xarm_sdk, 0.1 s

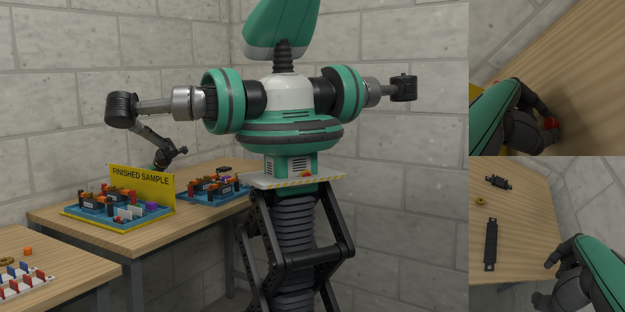R 436 -304 191, 0 0 -100, 100 -1 0, 24, tips 15 20 124, 15 74 126, 7 44 74, -10 40 66, -22 39 59. L 488 325 15, 1 1 -100, -86 -51 -1, 5, tips 15 -31 124, 16 -60 126, 7 -44 68, -10 -40 60, -21 -40 54. Base. Camera -1193 642 502, 91 -36 -20, -37 -93 -3
right.set_servo_cartesian([436.3, -303.8, 191.3, 179.9, -0.1, 89.3])
right.set_gripper_position(215)
right.move_thumb(14.6, 19.5, 124.3)
right.move_index(14.9, 74.0, 125.7)
right.move_middle(6.7, 43.6, 74.2)
right.move_ring(-10.0, 40.4, 66.1)
right.move_little(-21.5, 39.1, 59.5)
left.set_servo_cartesian([487.9, 324.6, 15.2, -179.3, 0.1, -59.3])
left.set_gripper_position(48)
left.move_thumb(15.0, -31.2, 124.3)
left.move_index(15.6, -59.8, 125.8)
left.move_middle(6.8, -43.6, 68.0)
left.move_ring(-9.6, -39.8, 59.8)
left.move_little(-21.2, -40.1, 54.2)
base.move(0.0, 0.0, 0.0)

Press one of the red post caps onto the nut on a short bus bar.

right.set_servo_cartesian([436.4, -303.7, 191.2, 179.9, -0.1, 89.3])
right.move_thumb(14.7, 19.7, 124.4)
right.move_index(14.8, 73.8, 125.7)
right.move_middle(6.6, 43.7, 74.4)
right.move_ring(-10.0, 40.1, 65.8)
right.move_little(-20.9, 39.2, 58.9)
left.set_servo_cartesian([488.0, 324.6, 15.1, -179.3, 0.1, -59.3])
left.set_gripper_position(0)
left.move_thumb(16.9, -49.7, 118.5)
left.move_index(18.6, -42.5, 119.5)
left.move_middle(6.8, -43.5, 65.4)
left.move_ring(-9.6, -40.8, 57.3)
left.move_little(-21.2, -41.0, 52.6)
